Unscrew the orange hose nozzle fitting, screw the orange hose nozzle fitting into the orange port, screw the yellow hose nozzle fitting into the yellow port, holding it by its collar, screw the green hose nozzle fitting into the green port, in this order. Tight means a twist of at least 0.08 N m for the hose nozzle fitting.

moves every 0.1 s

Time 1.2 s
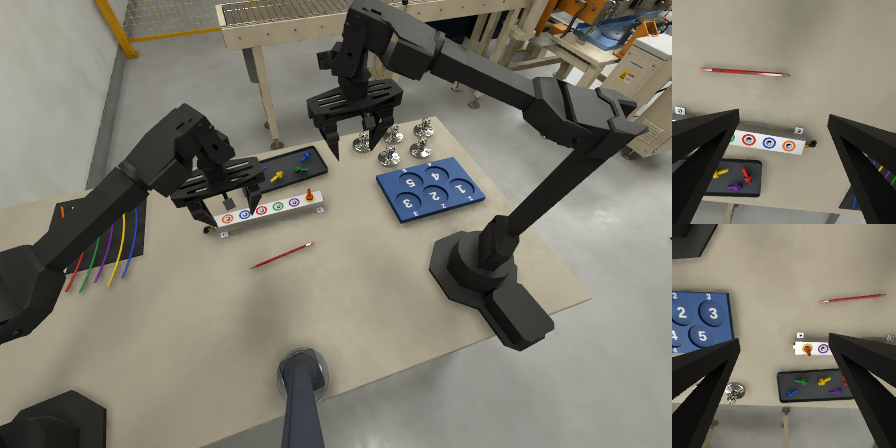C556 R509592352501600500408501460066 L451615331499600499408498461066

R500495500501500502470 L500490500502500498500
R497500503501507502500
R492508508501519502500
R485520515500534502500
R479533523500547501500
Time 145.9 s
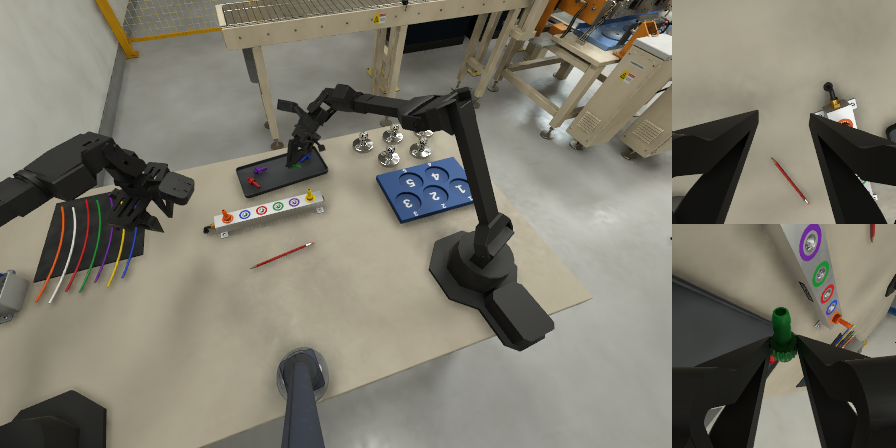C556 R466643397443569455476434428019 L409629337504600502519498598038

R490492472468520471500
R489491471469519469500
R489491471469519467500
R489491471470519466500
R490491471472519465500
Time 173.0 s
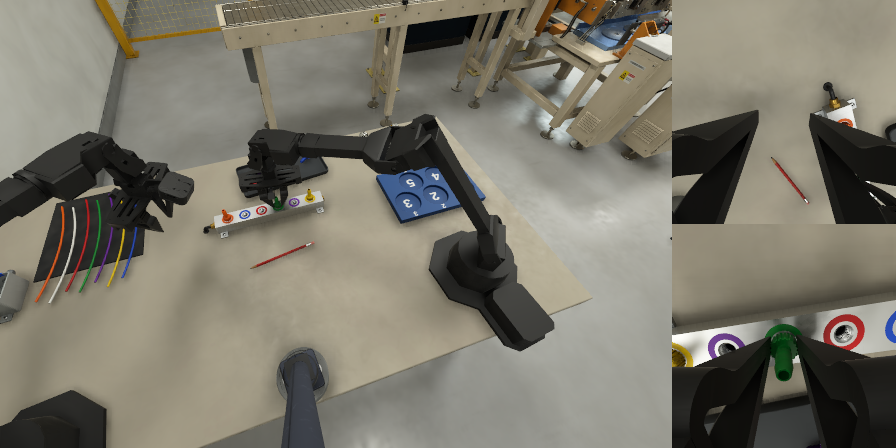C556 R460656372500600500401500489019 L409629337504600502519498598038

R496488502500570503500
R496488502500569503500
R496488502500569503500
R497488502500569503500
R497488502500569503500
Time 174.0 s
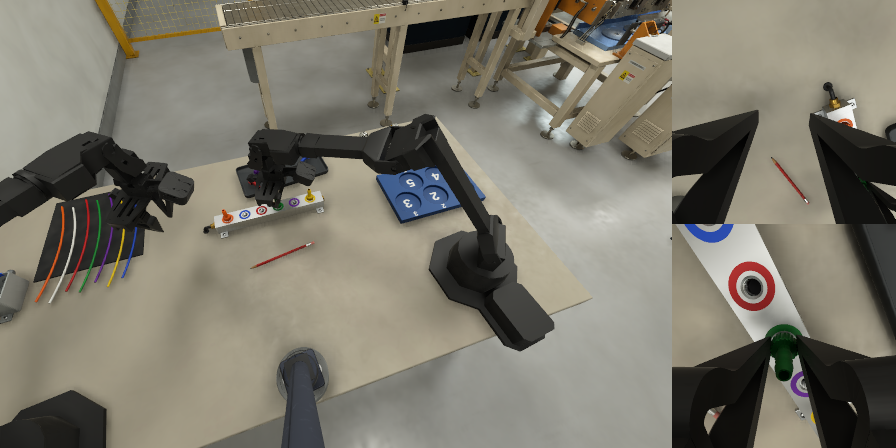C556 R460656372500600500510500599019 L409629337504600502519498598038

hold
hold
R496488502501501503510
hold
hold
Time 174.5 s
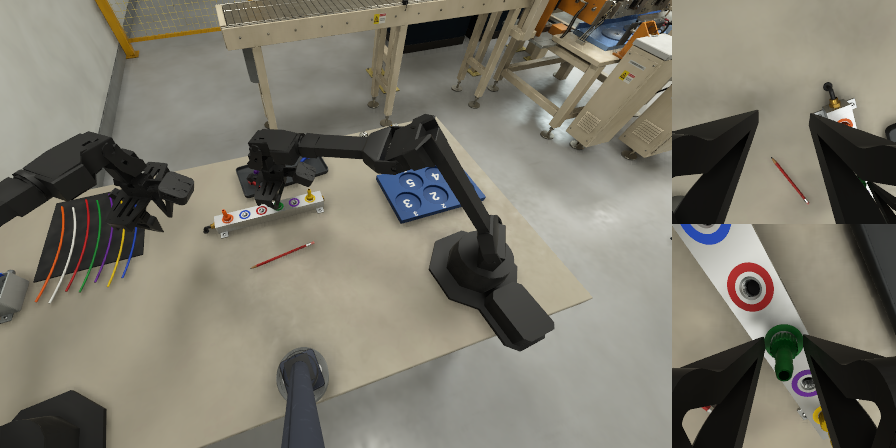C556 R460656372500600500513500599029 L409629337504600502519498598038

hold
R496488502501499503500
R496488502501482503500
R496488502502459503500
R497488502502440503500
R497488502502433503500
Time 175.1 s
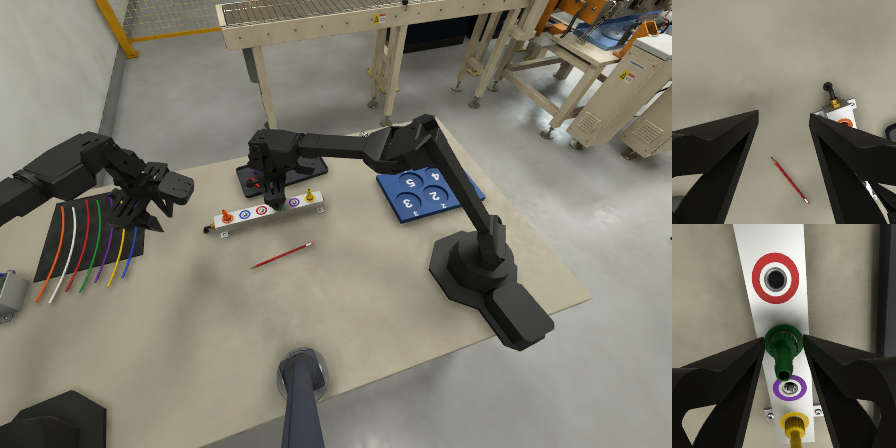C556 R460656372500600500464500593029 L409629337504600502519498598038

R497487502502431503500
R497487502502431503500
R497487502502431503500
R497487502502431503500
R497487502502432503500
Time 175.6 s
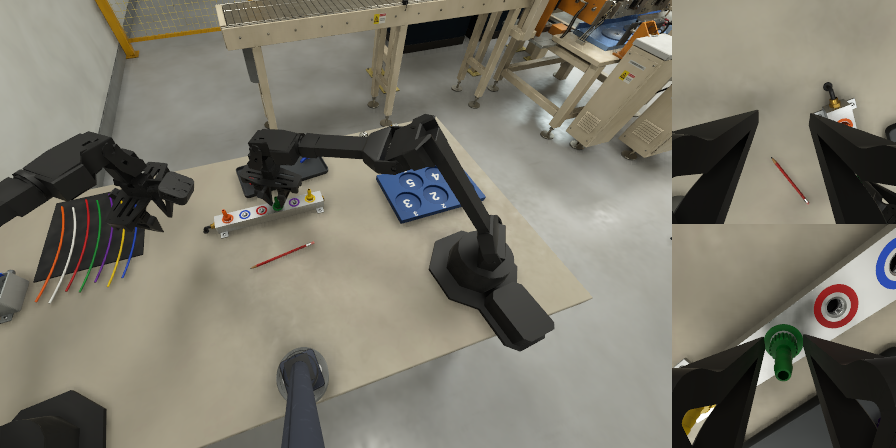C556 R460656372500600500404500526029 L409629337504600502519498598038

R496487502502432503500
R497487502502431503500
R497487502502431503500
R497487502502431503500
R497487502502432503500
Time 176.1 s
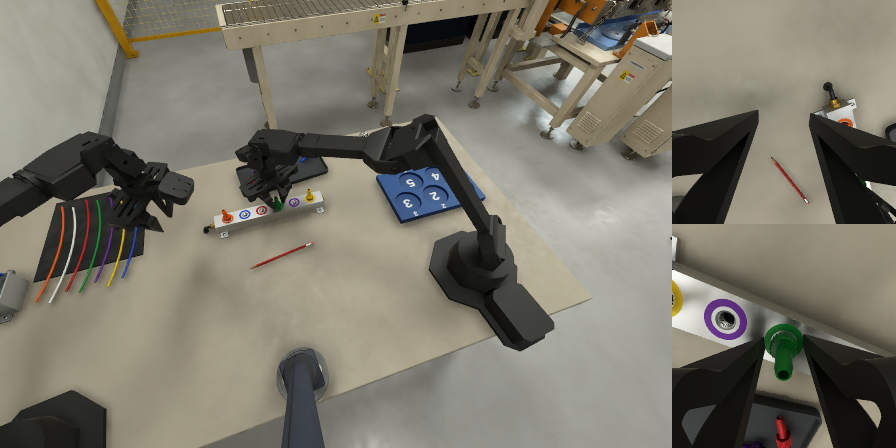C556 R460656372500600500436499423029 L409629337504600502519498598038

R497486502502432503500
R497486502502431503500
R497486502502431503500
R497487502502431503500
R497487502502431503500
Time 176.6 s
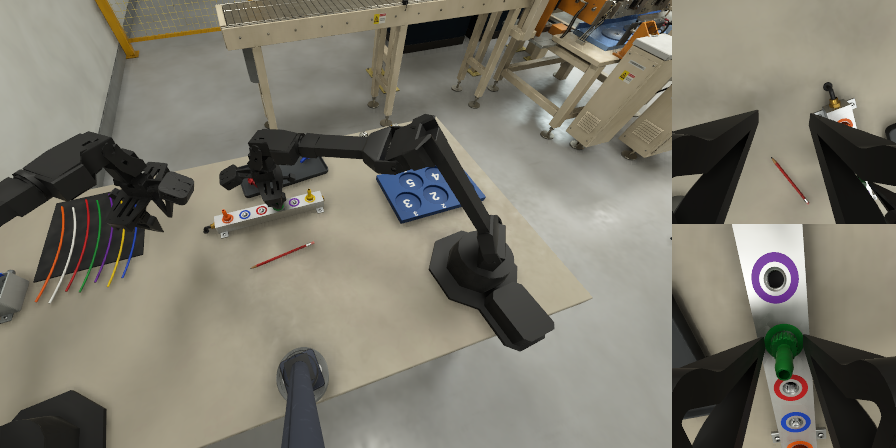C556 R460656372500600500534500406029 L409629337504600502519498598038

R497487502502431503500
R497487502502431503500
R497487502502432503500
R496487502502432503500
R496487502502431503500
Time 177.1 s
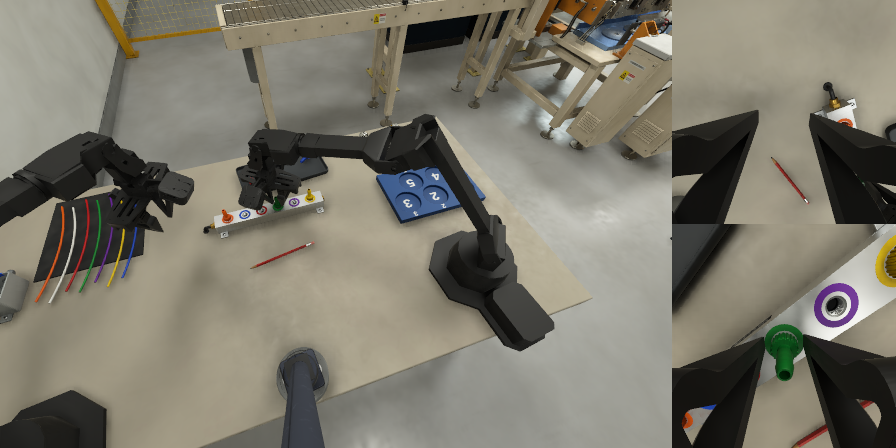C556 R460656372500600499598500482029 L409629337504600502520498598038

R496487502502431503500
R497487502502431503500
R497487502502431503500
R497487502502433503500
R497487502502450503500
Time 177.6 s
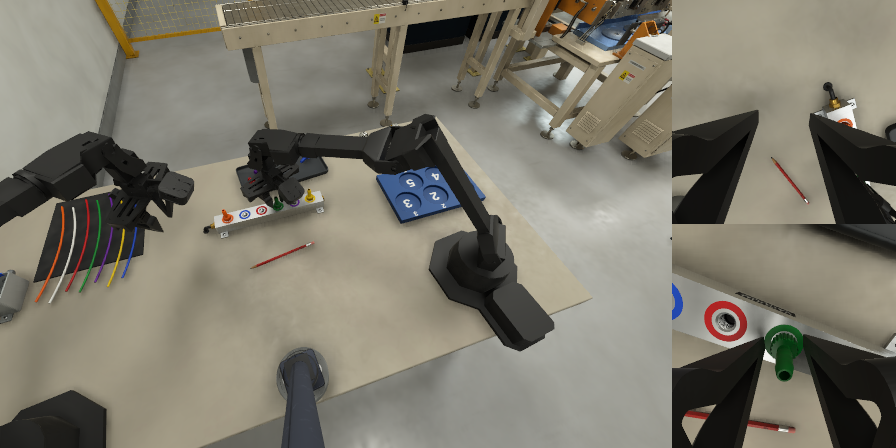C556 R460656372500600500566501575029 L409629337504600502519498598038

hold
R497487502501491503500
hold
R497487502501499503471
hold
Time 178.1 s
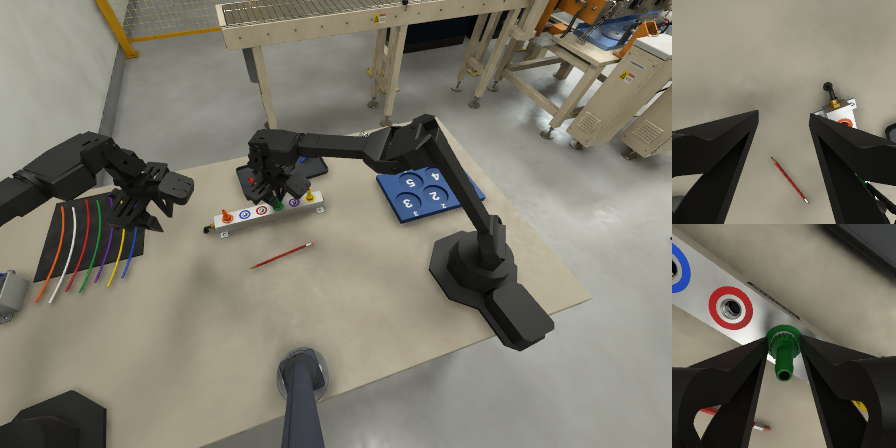C556 R460656372500600500554501584020 L409629337504600502519498598038

hold
hold
R497487502501501503500
R497487502501518503500
R497487502500541503500
R497487502500561503500
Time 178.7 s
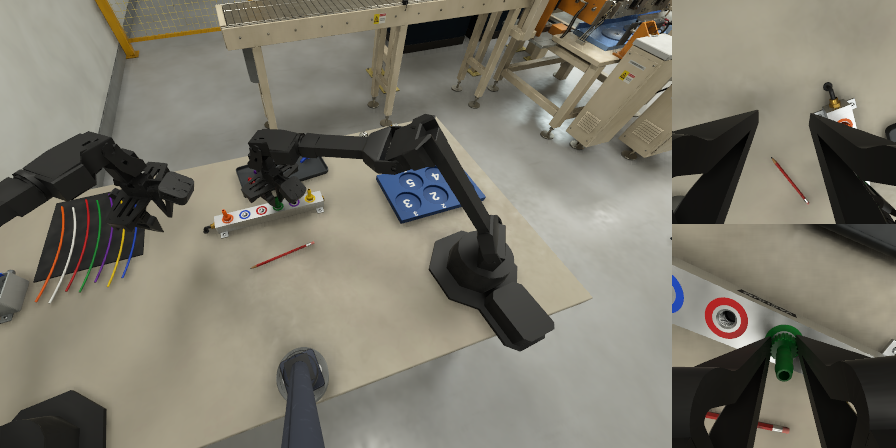C556 R460656372500600500575501566019 L409629337504600502519498598038

R497487502500568503500
R497487502500569503500
R497487502500569503500
R496487502500569503500
R496487501500569503500
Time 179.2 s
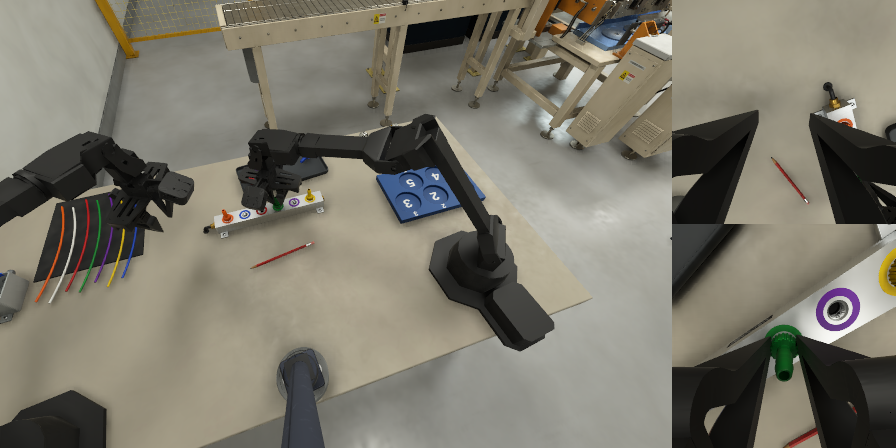C556 R460656372500600499595500469019 L409629337504600502520498598038

R496487502500570503500
R496487502500570503500
R496487502500569503500
R496487502500569503500
R496487502500569503500
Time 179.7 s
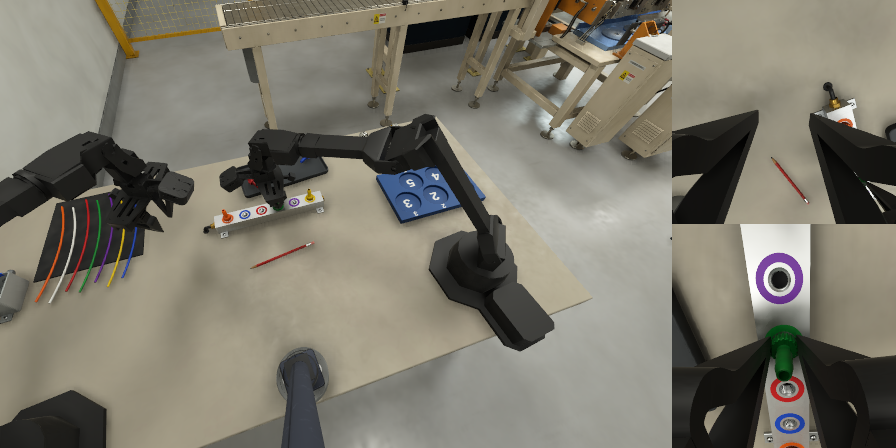C556 R460656372500600499521499402019 L409629337504600502520498598038

R496487502500569503500
R496487502500569503500
R496487502500569503500
R496487502500569503500
R496487502500569503500
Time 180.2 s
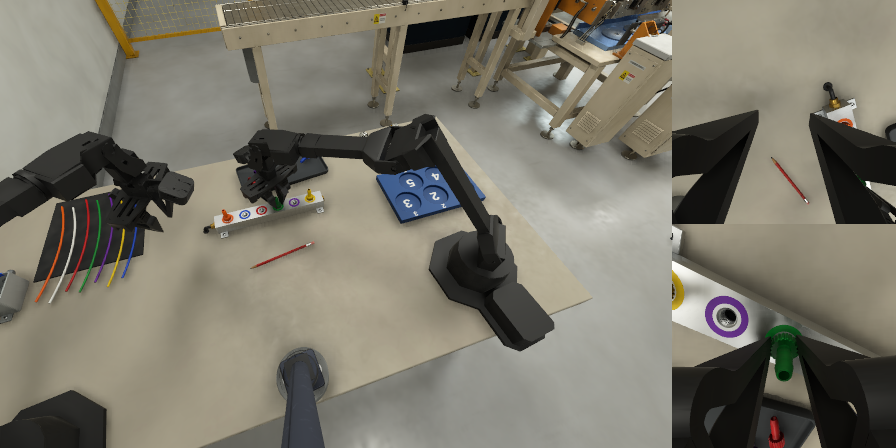C556 R460656372500600499426499433019 L409629337504600502520498598038

R496487502500570503500
R496487502500570503500
R496487503500570503500
R496487503500569503500
R497487503500569503500
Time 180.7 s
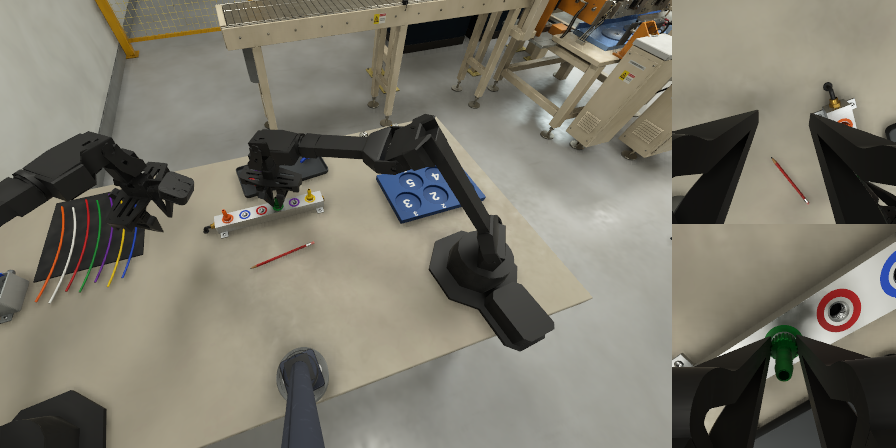C556 R460656372500600499405500530019 L409629337504600502520498598038

R497487503500570503500
R497487503500570503500
R497487503500570503500
R497487503500569503500
R497487503500568503500
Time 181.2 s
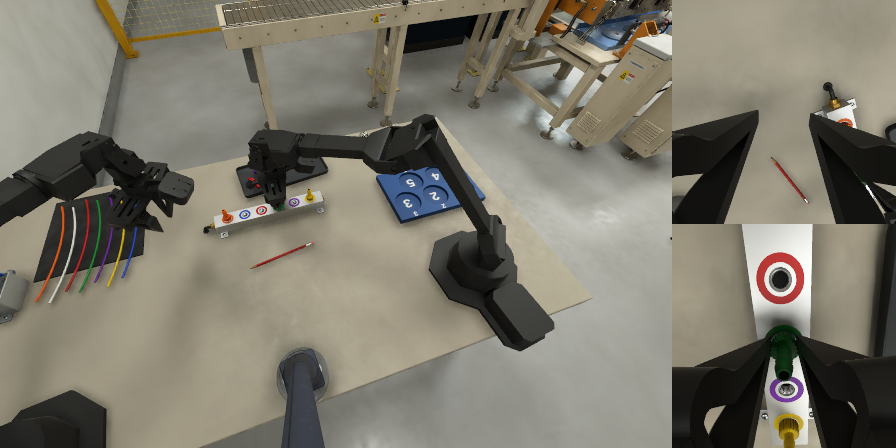C556 R460656372500600499478501597019 L409629337504600502520498598038

R497487503500551503500
R497487503501529503500
hold
hold
R497487503501501503510
